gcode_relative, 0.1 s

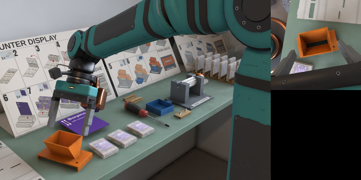R 554 108 87, -23 44 -87, 89 45 0, 100. Camera -125 416 500, 72 -58 -39, -62 -78 0

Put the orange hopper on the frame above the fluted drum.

G91 G1 X-1.7 Y3.0 Z-5.5
